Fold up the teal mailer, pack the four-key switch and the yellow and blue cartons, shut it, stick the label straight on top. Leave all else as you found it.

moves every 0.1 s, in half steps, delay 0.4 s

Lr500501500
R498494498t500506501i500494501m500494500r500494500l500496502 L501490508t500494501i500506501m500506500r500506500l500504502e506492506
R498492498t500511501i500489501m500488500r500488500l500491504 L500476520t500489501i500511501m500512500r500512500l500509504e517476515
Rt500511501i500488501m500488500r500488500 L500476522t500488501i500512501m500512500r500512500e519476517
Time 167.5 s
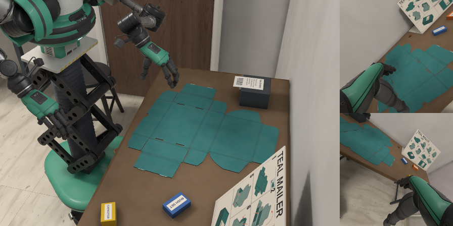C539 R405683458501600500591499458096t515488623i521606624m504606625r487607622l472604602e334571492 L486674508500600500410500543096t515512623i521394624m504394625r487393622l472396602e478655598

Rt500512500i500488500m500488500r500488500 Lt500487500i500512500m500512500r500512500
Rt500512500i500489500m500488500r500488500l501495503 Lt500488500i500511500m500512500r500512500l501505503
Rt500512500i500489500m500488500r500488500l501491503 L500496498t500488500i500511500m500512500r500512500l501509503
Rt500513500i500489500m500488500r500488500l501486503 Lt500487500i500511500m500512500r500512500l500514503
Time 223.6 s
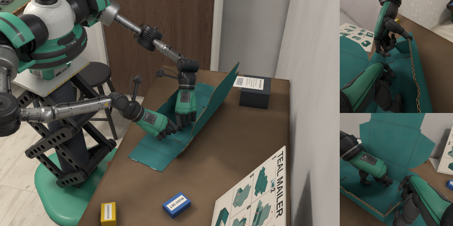C539 R490706479518589543592500460036t506511609i516580609m506545575r490540566l478539560e382650433 L507716497501600500511500599029t513485607i516425608m506457574r490459566l479461560e475677594

R504502417t501500500m500501501 Lt505502502i498491503
R525502412t499498501 Lt506502502i498490503
R550502418t492497502 Lt506503502i498490503
R569502430t492497502e559500513 Li498490503
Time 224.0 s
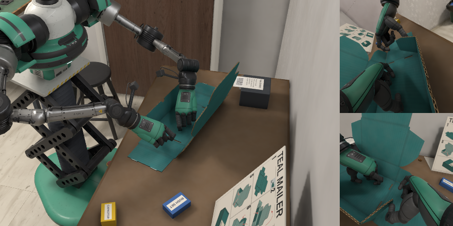C539 R487707467519588543591500459028t525518606i516580609m506543574r490540566l478539560e376649432 L507716497501600499512501599028t513484607i516425608m506457574r490459566l479461560e475677595

R577502460t493498501 Li498490503
R574502502
R549502532498500500500 Li498491503
R513502543 Li498491504
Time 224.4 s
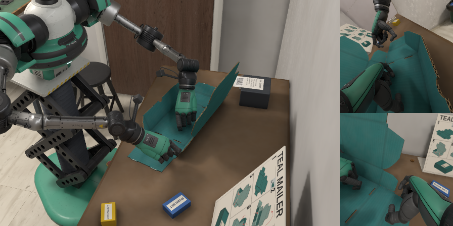C539 R496706450520588543591500458031t519515608i516580609m506544574r490540566l478539560e382648433 L507716497501600499512501599030t514484607i516422608m506457574r490459566l479461560e475677594

R479502542
R457502539 Lt505503503
R453502542e463492485 Lt505503503
R460510553i500498500e475496490
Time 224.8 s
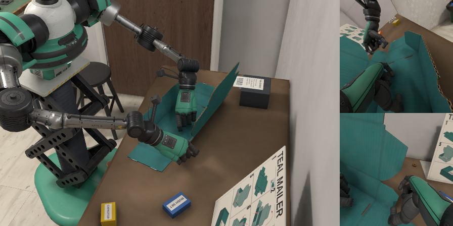C539 R506706454519588543591500459032t516515608i516580609m506544574r490540566l478539560e391649436 L507716497501600499512501599031t514485607i516421608m506457574r490459566l479461560e475677594

R477516566e494504498 Lt505503502
R498518578i500497500e517510507
R522518575
R540510555m500501503
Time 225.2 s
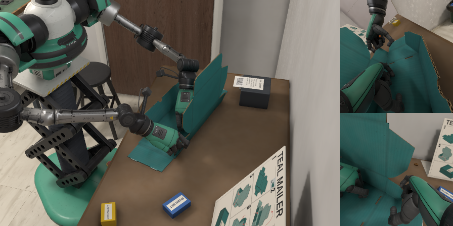C539 R497704462521589541590498457033t516515608i515581609m506543573r490540566l478539560e384647433 L507716497501600499512501599032t515486608i515420609m506457574r490459566l479461560e475677594

R528502524m500500501 Lt504502502
R492500497
R474500476
R478502452m500500499 Lt502501502i499494502
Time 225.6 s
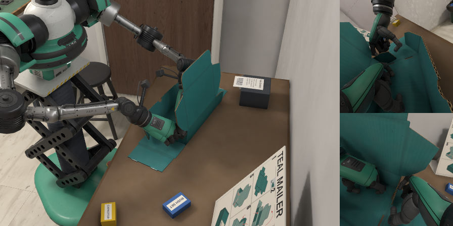C539 R499707475520589542590500457032t516515608i516579609m506544574r490540566l478539560e389649435 L507716497500600498512502599033t516486608i515419609m506457574r490459566l479461560e475678594

R487500437498496500500 Li499495502
R488494423492490501500i500501500
R486490419488484501500t499497503i499503504 Li499496502
R482488421486478501500e479480492 Lt501501502
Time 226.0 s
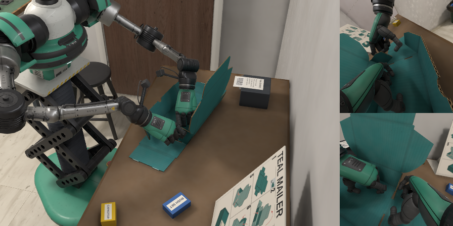C539 R496706471520588542591500458032t516515608i516579609m506544575r490540566l478539560e385649434 L507716497500600498511502599033t517486608i515418609m506457574r490459566l479461560e475677595

R483488439486472499500t500498503 Li499497502
R487492465488468495500
R489498483489466493500
R491500493491464491500 Li500498502
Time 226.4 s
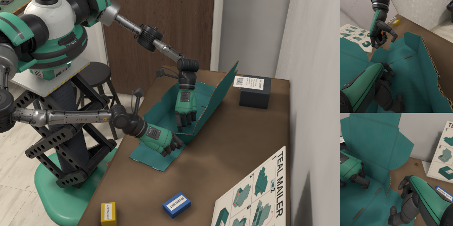C539 R492704454515592537595497468035t515512610i515581612m506544574r490540566l478539560e379645432 L507716497500600499511501599033t517486608i515419609m506457574r490459566l479461560e475677595

R492500495491464493500 Lt500500502
R494500494491464493500 Li500499502
R494500494493464492500
R492500495493466492500
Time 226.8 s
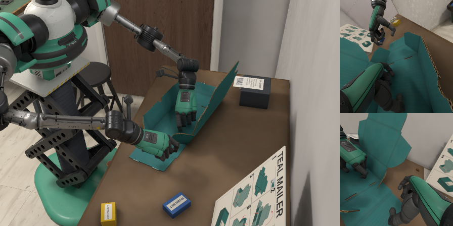C539 R489703450512594532599490493036t515512612i515582613m506544574r490540566l478539560e377646431 L507716497500600499511501599034t516486608i515419609m506457574r490459566l479461560e475677595

R492498495491466491500
R492500495491464491500 Lt499500501i500500501
R494500494493464492500 Lt499499501
R494500494493464492500e514502503
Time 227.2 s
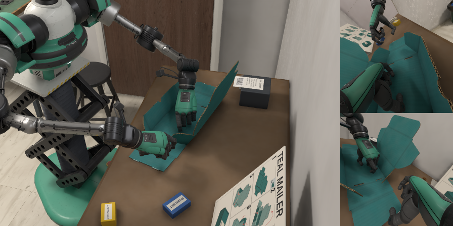C539 R486702448510595529597484519036t515512612i515582613m506544574r490540566l478539560e377649432 L507716497500600499511501599034t516486608i515419609m506457574r490459566l479461560e475677595

R492498495491466493500
R492498495491466493500 Li500501502
R494498494491466493500 Li500502502
R492500495491464493500
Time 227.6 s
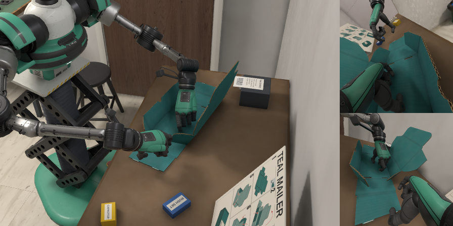C539 R484701448509596525587480545036t515512612i515581613m506544574r490540566l478539560e379651433 L507716497500600499511501599034t516486608i515419609m506457574r490459566l479461560e475678595

R494500494494472494500
Lt499499501
Li500502501
Lt499499501
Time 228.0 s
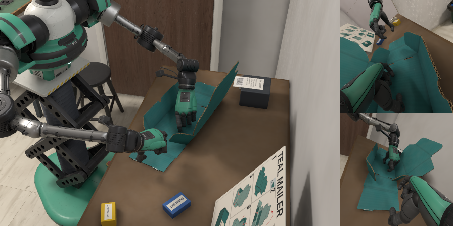C539 R482701447509597520571479567036t515512612i515581613m506544574r490540566l478539560e382652434 L507716497501600499511501599033t516486608i515419609m506457574r490459566l479461560e475678595

hold
L496518504
L496504504t499499502
L498490504i500502502
L500476504t501500501
L502470506t501506507i500495509
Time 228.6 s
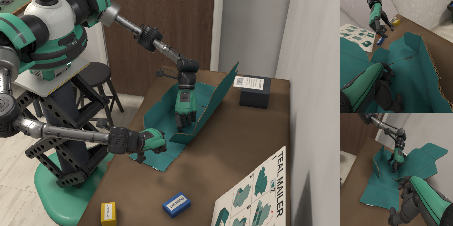C539 R481701446509598520568479571036t515512612i515581613m506544574r490540566l478539560e383652434 L507716497500600499511501599032t515485608i515420609m506457574r490459566l479461560e475678595

L503474512t501510512i500488515
L507480515t498512513i500488512
L510488521500502500500t500508508
L510492523i500498501
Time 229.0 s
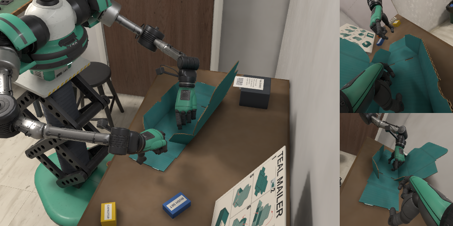C539 R482701446509598520568479571036t515512612i515581613m506544574r490540566l478539560e383652434 L507712498500600500511500599032t515486611i515420613m506457574r490459566l479461560e476677595

L512494525t503501501
L512492525t502501500
L512494527t500501500
L510494525500502500500
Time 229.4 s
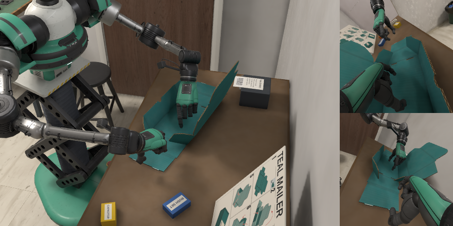C539 R482701446509598520568479571036t515512612i515581613m506544574r490540566l478539560e383652434 L508709502500600500512500599050t515498624i515408625m506457574r490459566l479461560e477676598

L510494525
L508500519t499500500
L505516510
L502526502
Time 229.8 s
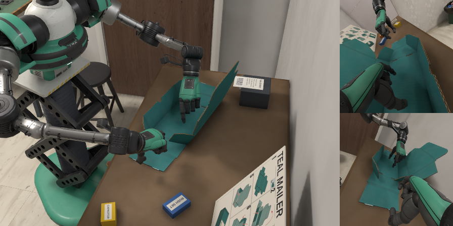C539 R482701446509598520568479571036t515512612i515581613m506544574r490540566l478539560e383652434 L511708507500600500513500599051t516498624i515408625m506457574r490459566l479461560e477675602

L500528500
L498526500
L498528500
L498528502
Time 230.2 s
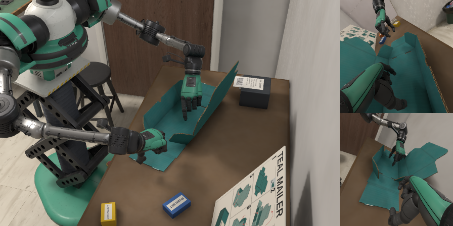C539 R482701446509598520568479571036t515512612i515581613m506544574r490540566l478539560e383652434 L512710510500600500513500599051t515499624i515408625m506457574r490459566l479461560e476676604

R502502500
hold
Li500498500
Lt501499501
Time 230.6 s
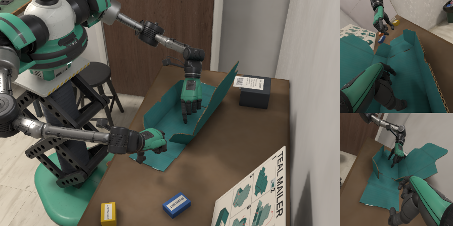C539 R481700446509598520568479571036t515512612i515581613m506544574r490540566l478539560e383652434 L512712509501600499513501599052t514499624i515409625m506457574r490459566l479461560e476677604

R500502504502506502500t500501500i501499500
R495504510506520506500t500506499i501494499m500500499r500500498l501500499 Lt501498501
R491506517509532507500t500502500i501499500m500500501r500501500l501500500 Li501497500
R491506517511536507500t500506499i500495499m500500499r500500499l500500499 L500530504502500502500
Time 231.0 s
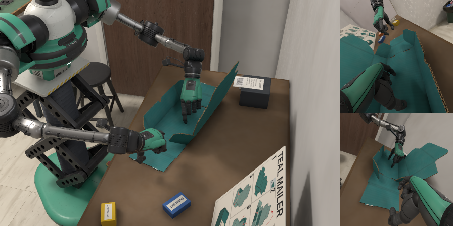C539 R481701446509598520568479571036t515512612i515581613m506544574r490540566l478539560e383652434 L512712509501600499513501599052t514499624i515409625m506457574r490459566l479461560e476677604

R491506519511536507500t500509498i501491498m500500497r500500497l500500497
R491506517511534509500t501511497i502488497r500500497e463484493 Lt501498500i500496500
R491506517509534509500i501492498m500500497r500500497
R491506517509536507500t501495497i500506497m500500503r500500502l500500502
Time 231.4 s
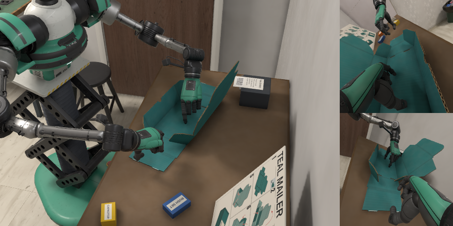C539 R479701450509597524581479555030t515516611i516578612m506544574r490540566l479539559e376652432 L512712509501600499513501599051t515499625i515409625m506457574r490459566l479461560e476677603

R489508519511536507500t499489499i498512499r500500502l500500502 Lt501499500
R491506517511534509500t499489500
R491506517511534509500r500500502l500500502
R491506519511536509500 Li501496499
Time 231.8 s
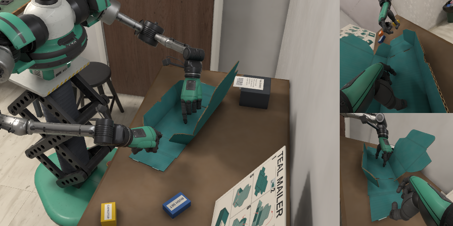C539 R477702454510595528593481530016t516525608i517569609m506544571r490540563l479539557e369649431 L512712510501600499513501599051t515498624i515408626m506457574r490459566l479461560e476676604

R491506519509536507500
R491506519509536507500
R491508519511534509500
R493506519511534509500 Li500496500
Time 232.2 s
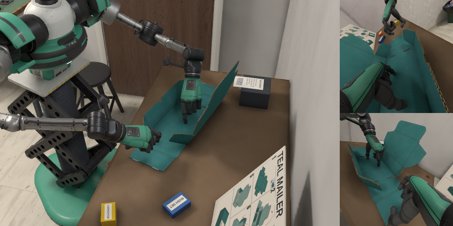C539 R474703458512594533599486504032t515514608i516579609m506544574r490540566l478539560e363646430 L512712510501600499513501599051t515499624i515408626m506457574r490459566l479461560e476676604

R500508524513536507500 Lt501499501
R509508535515536507500e516506501
R523510542514532505500
R537508541512528501500
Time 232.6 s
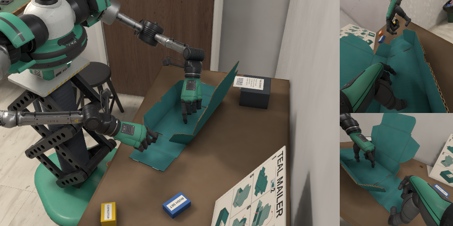C539 R472704463516592536597492478032t515514608i516579609m506544574r490540566l478539560e361645430 L512712510501600499513501599052t515499624i515408625m506457574r490459566l479461560e476676603

R549508534510516499500
R562504517504502498500
R567502513500490496500 Lt501498500i500502500r500500499l500500499
R566500521498482494500 Lt500494501i500508501m500500497r500500497l500500498
